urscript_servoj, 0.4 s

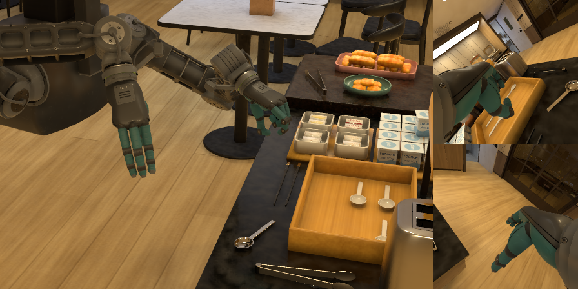R joints -15 121 34 114 87 -84 96, 503 -372 322, 13 11 -99, 61 -79 -1, 96, tips 15 -12 123, 21 106 124, 4 106 125, -13 107 122. L joints 52 29 -43 116 26 -78 33, 591 64 200, 39 -7 -92, -85 36 -39, 18, tips 17 -24 107, 17 -69 108, 6 -44 74, -10 -40 66. Torso joints 482. Base. Camera 1144 -1355 903, -40 81 -43, 89 46 2
servoj([-0.2564, 2.1201, 0.5946, 1.9949, 1.5255, -1.4611, 1.6708]) # right
rq_move(0) # right
set_thumb([0.015, -0.012, 0.123]) # right
set_index([0.021, 0.106, 0.124]) # right
set_middle([0.004, 0.106, 0.125]) # right
set_ring([-0.013, 0.107, 0.122]) # right
servoj([0.8994, 0.5081, -0.7552, 2.0289, 0.4465, -1.3694, 0.5785]) # left
rq_move(208) # left
set_thumb([0.017, -0.024, 0.107]) # left
set_index([0.017, -0.069, 0.108]) # left
set_middle([0.006, -0.044, 0.074]) # left
set_ring([-0.010, -0.040, 0.066]) # left
set_torso([0.482])
set_base([0.000, 0.000, 0.0000])

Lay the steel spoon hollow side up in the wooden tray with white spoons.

servoj([0.9203, 0.3614, -0.9162, 1.9427, 0.1716, -1.4153, 0.6557]) # left
rq_move(225) # left
set_thumb([0.017, -0.029, 0.105]) # left
set_index([0.018, -0.061, 0.105]) # left
set_middle([0.006, -0.044, 0.072]) # left
set_ring([-0.010, -0.040, 0.064]) # left
